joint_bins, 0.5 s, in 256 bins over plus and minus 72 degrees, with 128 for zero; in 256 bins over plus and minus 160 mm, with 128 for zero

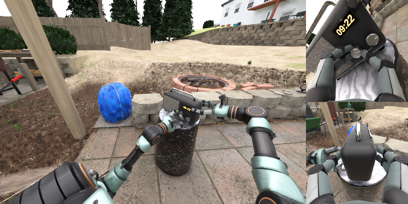R joints 67 -20 42 63 -76 24, 671 188 597, 7 98 -21, 100 -7 0, 84, tips 0 -48 146, 12 53 147, -12 53 146. L joints 5 20 123 18 -36 49, 626 259 522, 99 -16 1, -11 -68 -73, 18, tips 0 18 145, 12 -18 146, -12 -17 146. Torso joints 108. Head 40 28. Camera 123 60 897, 67 57 -47, 64 -77 0

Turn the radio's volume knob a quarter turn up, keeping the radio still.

127 129 132 128 126 129 227 128 115 128 128 137 128 128 138 128 126 131 131 127 127 132 81 128 139 128 128 121 128 128 120 128 128 128 128
